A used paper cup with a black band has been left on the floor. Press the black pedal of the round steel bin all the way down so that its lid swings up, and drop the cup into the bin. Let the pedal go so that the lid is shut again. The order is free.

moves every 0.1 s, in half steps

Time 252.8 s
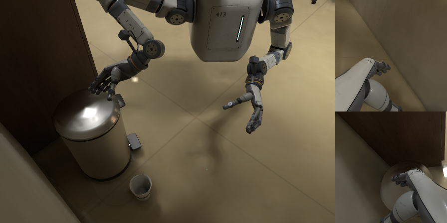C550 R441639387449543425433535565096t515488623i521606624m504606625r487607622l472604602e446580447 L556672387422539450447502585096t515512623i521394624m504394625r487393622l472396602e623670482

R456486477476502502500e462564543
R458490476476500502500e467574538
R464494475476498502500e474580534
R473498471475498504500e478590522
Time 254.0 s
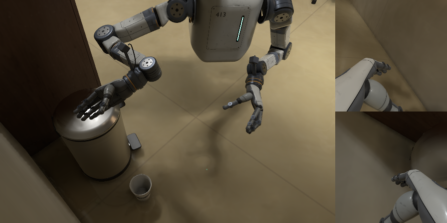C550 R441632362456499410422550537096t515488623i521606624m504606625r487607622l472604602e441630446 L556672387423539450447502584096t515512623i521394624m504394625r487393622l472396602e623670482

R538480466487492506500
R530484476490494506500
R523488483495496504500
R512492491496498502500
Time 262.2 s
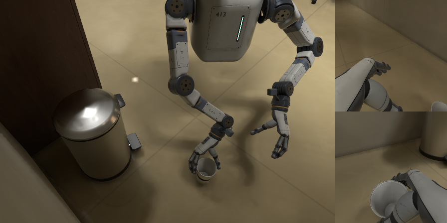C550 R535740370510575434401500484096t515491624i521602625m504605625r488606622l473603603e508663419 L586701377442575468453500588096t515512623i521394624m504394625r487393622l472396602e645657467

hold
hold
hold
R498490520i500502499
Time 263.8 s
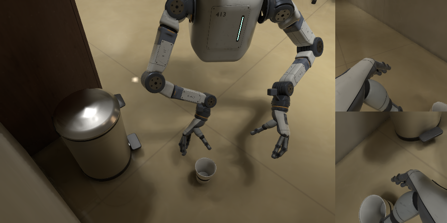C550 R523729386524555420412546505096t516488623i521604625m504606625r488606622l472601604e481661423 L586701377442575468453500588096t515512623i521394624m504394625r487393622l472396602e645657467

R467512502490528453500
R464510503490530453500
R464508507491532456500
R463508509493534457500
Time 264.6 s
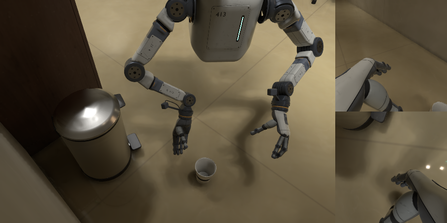C550 R507732389506530405471592527096t516488623i521604625m504606625r488606622l472601604e463658436 L586701377442575468453500588096t515512623i521394624m504394625r487393622l472396602e645657467

R460504521496538459500
R462502522495538460500
R463502525495540460500 L497504501
R462502527495542460500 L482516503
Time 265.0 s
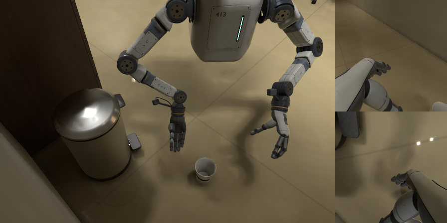C550 R498732394486527405508596526096t516488623i521604625m504606625r488606622l472601604e456655444 L586702377442575468453500588096t515512623i521394624m504394625r487393622l472396602e645658467

R462502527494542462500 L467530506
R464502528494542462500 L457538507
R464502530495542460500 L451542509502502501500e461532501
R464502530494542462500 L451542509e460530498
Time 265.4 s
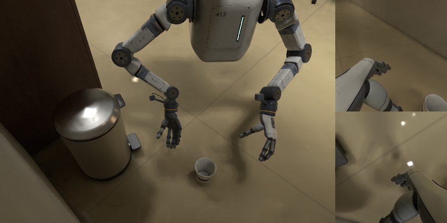C550 R489733401465530411543589514096t516488623i521604625m504606625r488606622l472601604e451651451 L576710379441575470454499589096t515512623i521394624m504394625r487393622l472396602e637665468

R464502530493544464500 L452540507
R464500530494544462500 L452542507500502500500
R464500530492544461500 L451542509
R465502529491542463500 L451542509
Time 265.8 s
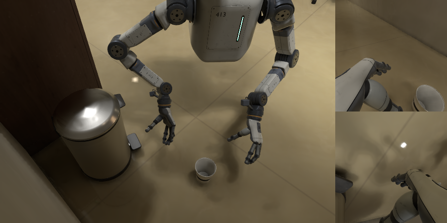C550 R480733408448538424567573490096t516488623i521604625m504606625r488606622l472601604e447647458 L565719381441575470455500589096t515512623i521394624m504394625r487393622l472396602e627671469

R466502527492542466500 L451542509
R465502526491544463500e490482513 L454538508501502498500
R466502524491544463500 L464530507
R464504523489544464500 L480518503
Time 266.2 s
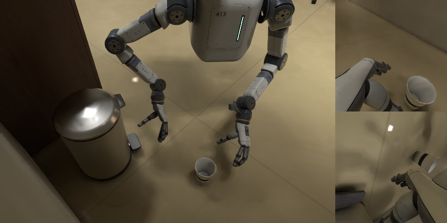C550 R472734414438549439577551462096t516488623i521604625m504606625r488606622l472601604e445643461 L556727382441575471456500590096t515512623i521394624m504394625r487393622l472396602e616675470

R466506520489542464500 L495506501
R466506515489542464500
R468506512489542466500
R467508509488540468500
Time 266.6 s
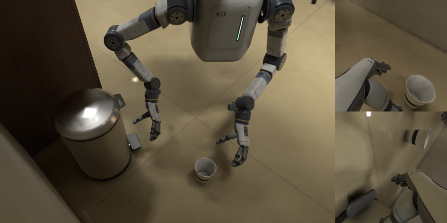C550 R465736418436561454572526435096t516488623i521604625m504606625r488606622l472601604e444641464 L556727382441575471456500590096t515512623i521394624m504394625r487393622l472396602e615675470

R469512505490536469500
R472512500489532471500
R474512497489530475500
R475514495491528479500
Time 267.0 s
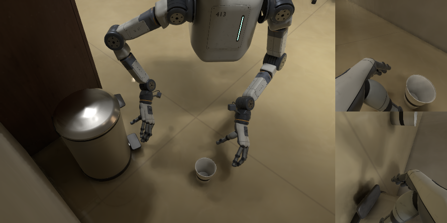C550 R459739418440571463557506418096t516488623i521604625m504606625r488606622l472601604e444641466 L556727382441575471456500590096t515512623i521394624m504394625r487393622l472396602e615675470

R480514495493524480500
R488510498495514488500
R497502498499506497500
hold
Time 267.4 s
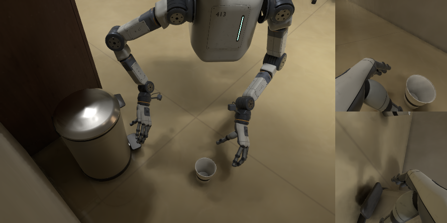C550 R457740417442574467550500413096t516488623i521604625m504606625r488606622l472601604e445642466 L556727382441575471456500590096t515512623i521394624m504394625r487393622l472396602e615675470

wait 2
Rr500499500
Ri501501500r500480501l500497502
Ri502501500m501500501r501448487l503465504
Rm502500501r502438457l506441484
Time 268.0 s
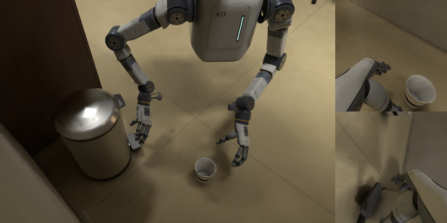C550 R457740417442574467550500413096t516488623i522605624m504607625r488580621l473590608e445642466 L556727382441575471456500590096t515512623i521394624m504394625r487393622l472396602e615675470

Rm502500500r502461447l506448458
Ri501501500r501487465l501476455
Rl501497476
Rr500500498
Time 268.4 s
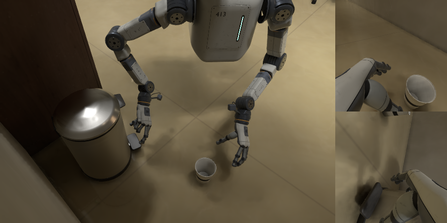C550 R457740417442574467550500413096t516488623i524605624m506607625r490539570l478538563e445642466 L556727382441575471456500590096t515512623i521394624m504394625r487393622l472396602e615675470

Rr501500498l501500498 Le508500493
Rr501500498 L498500499e520496481
Rr500500498l501500498 Le529492468
Rr500500498 Le532490463
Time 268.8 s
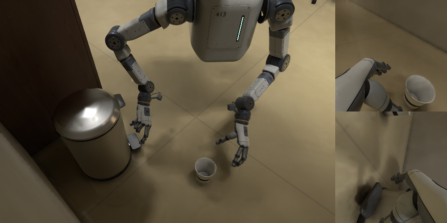C550 R457740417442574467550500413096t516488623i524606624m506607625r490539568l479538561e445642466 L555727382441575471455500590096t515512623i521394624m504394625r487393622l472396602e619674466

L500500500e533488462
Rr500501499l500501499 Le530486460
L498498499e528486459
R498502499 L497502498501500503500e522486457
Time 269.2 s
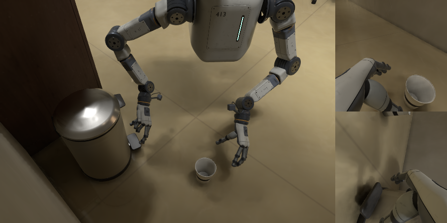C550 R457740417442574467550500413096t516488623i524606624m506607625r490540567l479539560e445642466 L556727382441575471455500589096t515512623i521394624m504394625r487393622l472396602e625672458

R495516497 L482520495e493500468
R491530492 L464540486e459514479
R487536490501498498500 L451546481
R485536489 L447544479
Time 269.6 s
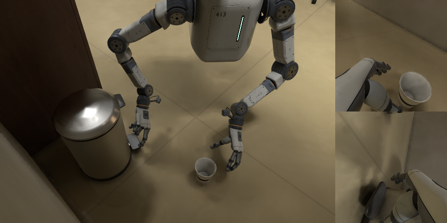C550 R455746416442575467550500414096t516488623i524606624m506607625r490540567l479539560e447646466 L549734380440575471456499590096t515512623i521394624m504394625r487393622l472396602e618674452

R483534490 L447538476
R480532486 L442532476e433508469
R482526487 L450524478e443502467
R484522491 L462516483e453498478
